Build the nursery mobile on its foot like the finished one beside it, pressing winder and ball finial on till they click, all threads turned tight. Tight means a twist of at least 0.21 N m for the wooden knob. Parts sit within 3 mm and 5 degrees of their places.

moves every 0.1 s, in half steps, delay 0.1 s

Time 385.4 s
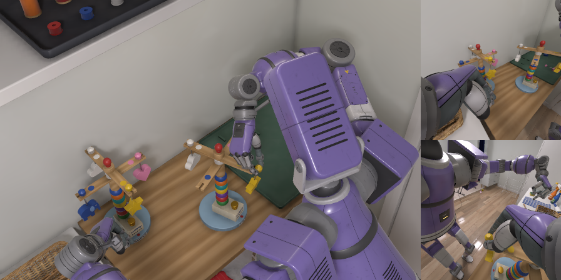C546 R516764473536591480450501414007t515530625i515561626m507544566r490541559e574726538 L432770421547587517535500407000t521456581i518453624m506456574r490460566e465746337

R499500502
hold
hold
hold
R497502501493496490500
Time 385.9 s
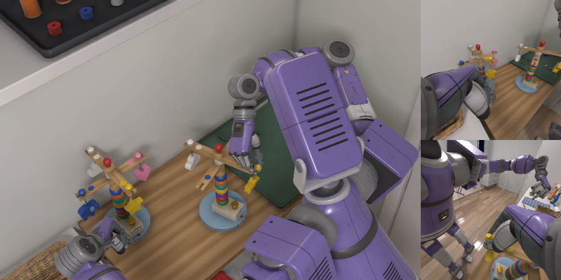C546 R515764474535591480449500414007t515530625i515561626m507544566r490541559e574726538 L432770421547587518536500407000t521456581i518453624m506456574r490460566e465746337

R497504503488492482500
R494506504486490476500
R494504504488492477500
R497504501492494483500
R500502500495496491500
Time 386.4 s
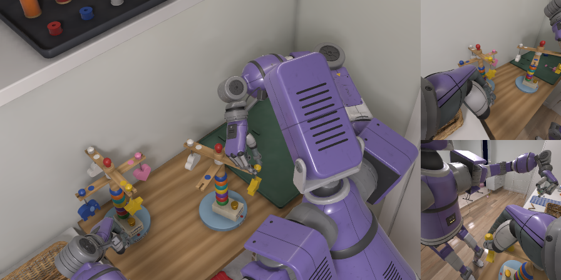C546 R515765474550583474454500411007t515530625i515561626m507544566r490541559e567729537 L432770421547587518536500407000t521456581i518453624m506456574r490460566e465746336

R500500500e491516500
Re495518502
R499500502501500498500
hold
hold
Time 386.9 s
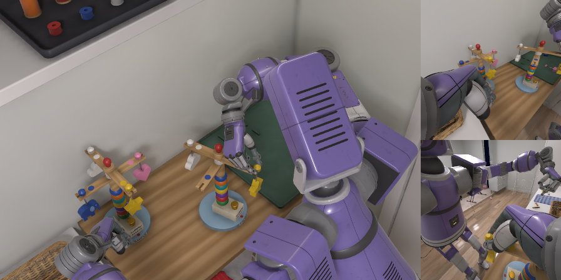C546 R515765474554580473456500410007t515530625i515561626m507544566r490541559e565733537 L432770421547587517536500407000t521456581i518453624m506456574r490460566e465746337

hold
R495502502497498497500
R489502504496496494500
R487502505498498495500
R489500506t501508498i501494499m500501500
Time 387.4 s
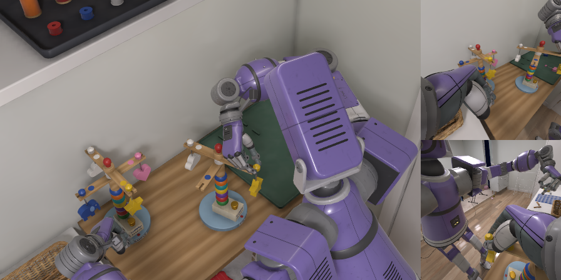C546 R514765475556579473457500410007t515530625i515561626m507544566r490541559e563733537 L432770421547587518536500407000t521456581i518453624m506456574r490460566e465746337

R491500505
R494500504
R497500503
hold
hold
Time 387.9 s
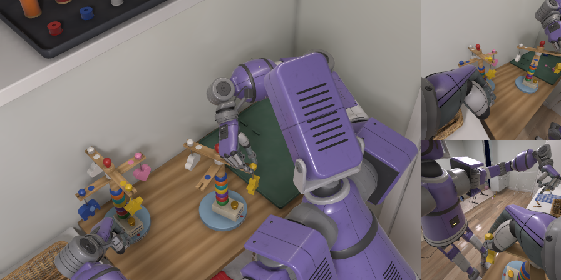C546 R512765476557578473457500410007t515531625i515562626m507544566r490541559e561734536 L432770421547587518536500407000t521456581i518453624m506456574r490460566e465746337

hold
hold
R491500505496502500500
R486502511493506501500
R488504512e501520503
R494504508497502501500e499520502
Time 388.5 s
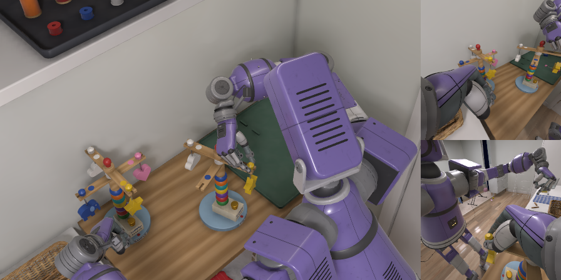C546 R510765477556577470456498410007t515531625i515562626m507544566r490541559e561735537 L432770421547587518536500407000t521456581i518453624m506456574r490460566e465746337

Re497514501
hold
hold
hold
hold
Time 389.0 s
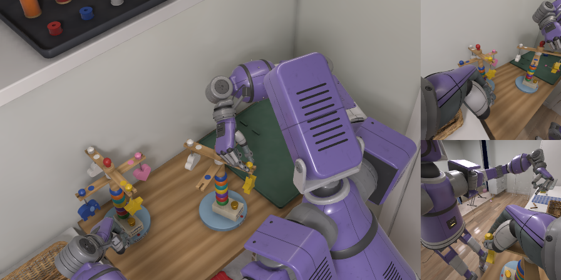C546 R509766478556577469455496411007t515531624i515562626m507544566r490541559e561738537 L432770421547587518535500407000t521456581i518453624m506456574r490460566e465746337

Rt501505499i501494499
Rt500502500i500498500
Rt500499500i500501500
Rt500499500
Rt500498500i500502500
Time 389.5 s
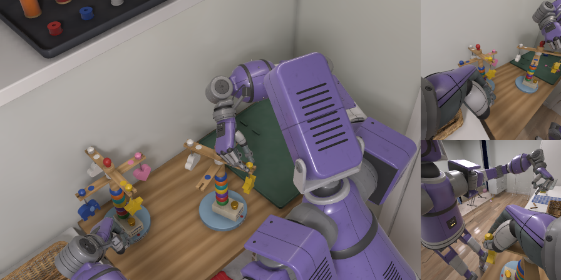C546 R509766478556577469455496411008t515530625i515563627m507544566r490541559e561738537 L432770421547587518536500407000t521456581i518453624m506456574r490460566e465746337

Rt500498500i499502500
Rt500495499i499506499m500500501r500500501
Rt500493500i500508499m500499503r500499504
Rt500495500i500506499m500499505r500499505
Rm499499505r500499505
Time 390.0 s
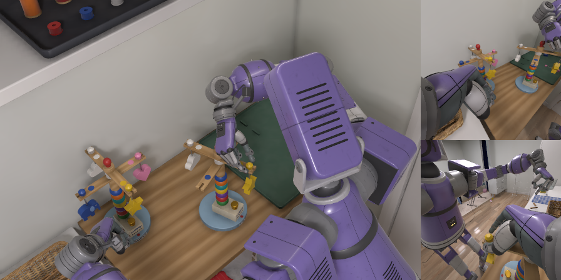C546 R509766478556577469455496411018t515524624i515570626m507544568r490541562e561738537 L432770421547587518536500407000t521456581i518453624m506456574r490460566e465746337

Rm499500504
Ri500499500
R497498503i500499500m500500502r500500501
R486482511
R484466521500502500500
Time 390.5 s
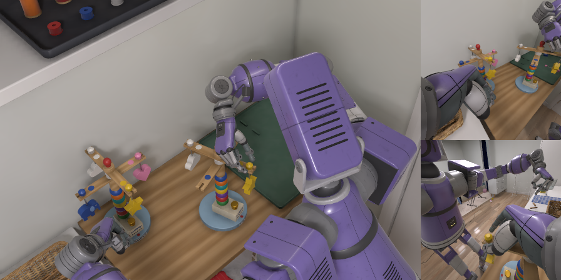C546 R509765478556577469455496411019t515523625i515571625m506543574r490540566e561738537 L432770421547587518536500407000t521456581i518453624m506456574r490460566e465746337

R523466526502506501500
R575476529501508503500e589488522
R607484530503510503500e623492524
R613492531503510503500e631504517
R608506537504510502500e628516507
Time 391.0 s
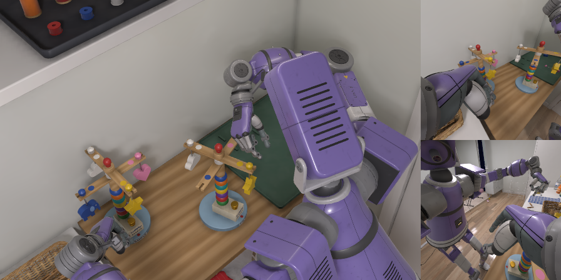C546 R523759485552579466449497414019t515523625i515571625m506543574r490540566e575735540 L432770421547587518536500407000t521456581i518453624m506456574r490460566e465746336

R600518547504510502500e624518496
R585536560503510503500e615524488
R569552570503512503500e598526482
R547564576504512502500
R528572580504510502500
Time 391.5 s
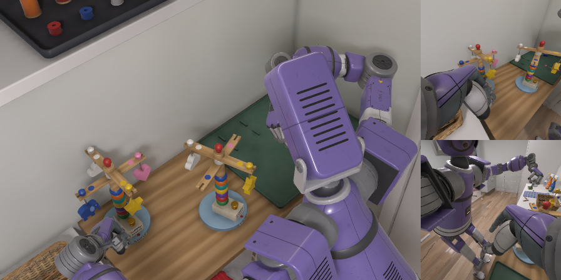C546 R545767500545581463440497420019t515523625i515571625m506543574r490540566e606740538 L432770421547587518536500407000t521456581i518453624m506456574r490460566e465746336

R512578580504510502500
R503582580505510502500
R500582579505510502500
R499582581505510502500
R500580579505510502500
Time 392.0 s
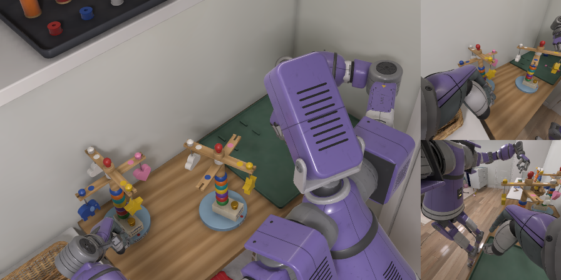C546 R548786518541583461433498425019t515523625i515571625m506543574r490540566e612746536 L432770421547587518536500407000t521456581i518453624m506456574r490460566e465746336

R498580578505510502500
R500582579505510502500e470514508
R499580576505510502500
R498570569505508502500
R499562561505508502500
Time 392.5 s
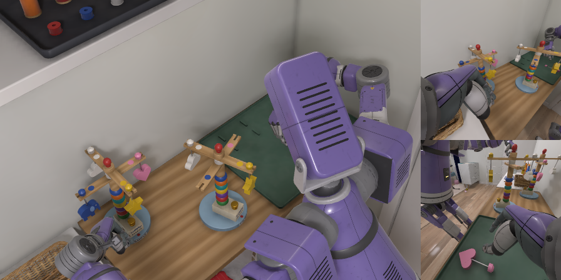C546 R548807539535585461427499432019t515523625i515571625m506543574r490540566e605751538 L432770421547587518536500407000t521456581i518453624m506456574r490460566e465746336

R499552552505506502500
R498540539504504502500
R497526525502502501500
R500514515502502501500
R499506506
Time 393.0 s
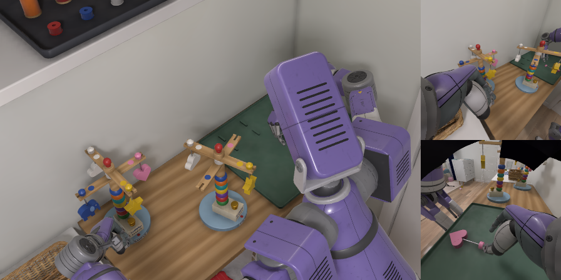C546 R548820551532586461423500436019t515523625i515571625m506543574r490540566e596756539 L432770421547587518536500407000t521456581i518453624m506456574r490460566e465746336

R499502502
hold
hold
R500500500
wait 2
R513516486
R523534473
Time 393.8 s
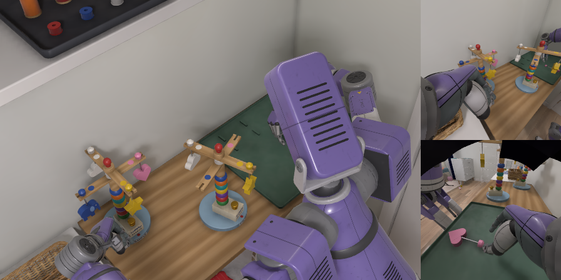C546 R548821552532587462423500436019t515523625i515571625m506543574r490540566e596757539 L432770421547587518536500407000t521456581i518453624m506456574r490460566e465746336

R523546473
R514544484e505508498
R506534492
R501522498
R500512500
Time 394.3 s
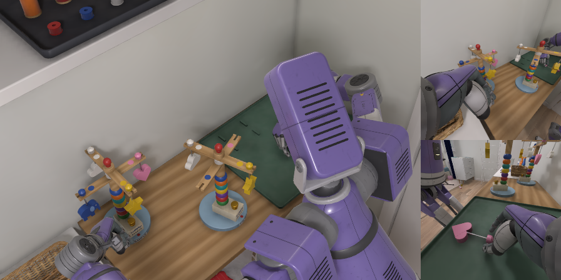C546 R552831547532587461423500436019t515523625i515571625m506543574r490540566e600759539 L432770421547587518536500407000t521456581i518453624m506456574r490460566e465746336

R500506500
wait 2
Rt500506500i500495500
R500502500
R500504500i500495500
Rt499506500i500495500
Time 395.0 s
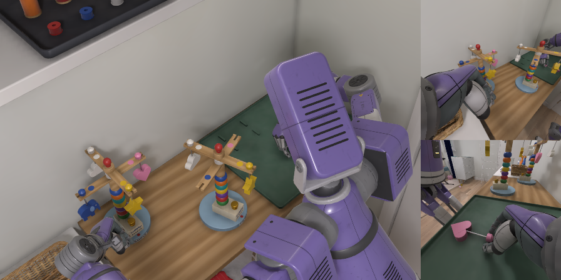C546 R552832548532587462423500436015t516525625i515568626m506543574r490540566e599759539 L432770421547587518536500407000t521456581i518453624m506456574r490460566e465746336

Rt499507499i500495500
Rt499507499i500494500
Rt499508499i501494500
Ri501494500
Rt499505499i500496499r500500499
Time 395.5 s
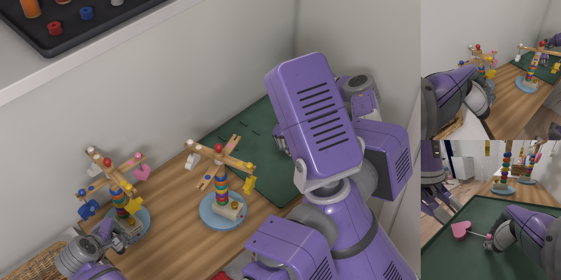C546 R552832548532587462423500436008t516529625i515562626m506543574r490540566e599759539 L432770421547587518536500407000t521456581i518453624m506456574r490460566e465746336

Rt499507498i500494498m500500497r500500497
hold
Rt499510498i501491498m500500497r500500497
R503494497505500502500m500500497r500500497
R507478494513500510500
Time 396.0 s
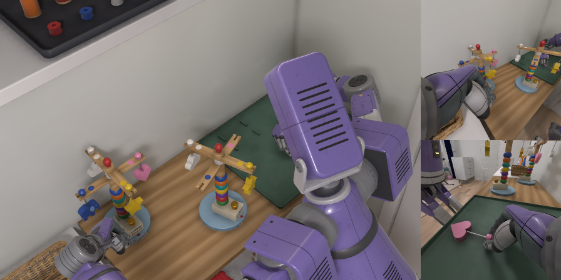C546 R551832547532587462423500436007t516530625i515560626m506543571r490540562e599759539 L432770421547587518536500407000t521456581i518453624m506456574r490460566e465746336

R508462493519500517500t500508498i501492498m500500497r500501498
R509456491522500519500t501507498i501493498
R508456488522500519500
R508456488524500520500
R510458487521500521500
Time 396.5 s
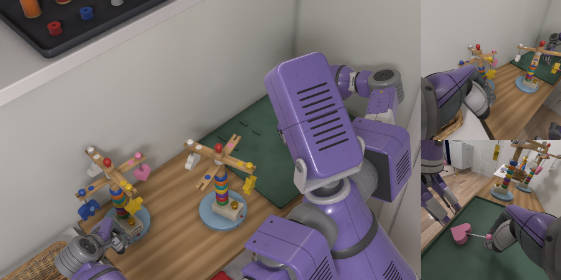C546 R553824546520595477423501436007t515530625i515560626m506544568r490541560e614752535 L432770421547587518535500407000t521456581i518453624m506456574r490460566e465746336

R513460486520500520500
R514460484520500518500
R514462484520500518500
R514460484519500517500
R516458483518500514500
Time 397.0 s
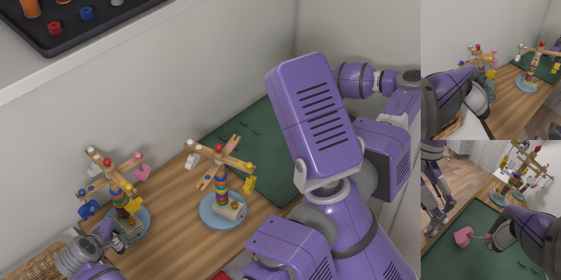C546 R556812543501600499423500436007t515530625i515560626m506544568r490541560e631747526 L432770421547587518536500407000t521456581i518453624m506456574r490460566e465746336

R515454481513500510500
R514450478506498507500
R498448475504496506500e515502485
R470446474506492505500
R442446472507488508500
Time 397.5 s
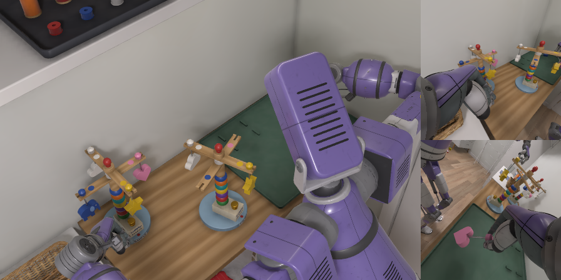C546 R558801538494600508424500435007t515530625i515560626m506544568r490541560e641744518 L432770421547587518535500407000t521456581i518453624m506456574r490460566e465746336

R422446469508484510500
R415448471510482511500
R412448472512482512500
R410448471511482514500
R410448471510482513500
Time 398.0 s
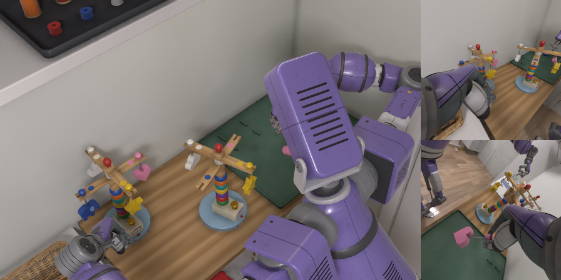C546 R538787531484597515434501425007t515530625i515560626m506544568r490541560e630745527 L432770421547587518535500407000t521456581i518453624m506456574r490460566e465746336

R412448472510482513500
R417452474509484515500
R424456475507486514500
R434462475506488511500e438486521
R450476475505492509500e455484513
